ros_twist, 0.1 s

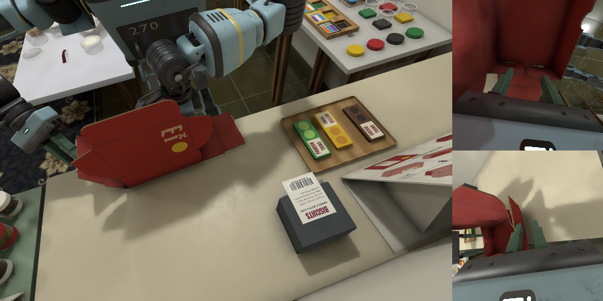R 496 -310 98, 57 41 -71, 0 -86 -51, 20. L 489 -14 73, -5 -1 -100, -100 4 5, 57. Base. Camera 913 -13 568, -53 11 -84, 33 94 -8

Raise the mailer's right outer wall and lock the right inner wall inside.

right_twist: {linear: {x: 0.045, y: 0.090, z: 0.045}, angular: {x: -0.52, y: -0.21, z: -0.14}}
right_gripper: {position: 0.042}
left_twist: {linear: {x: 0.000, y: 0.000, z: 0.000}, angular: {x: 0.00, y: 0.00, z: 0.00}}
left_gripper: {position: 0.060}
cmd_vel: {linear: {x: 0.000, y: 0.000}, angular: {z: 0.00}}
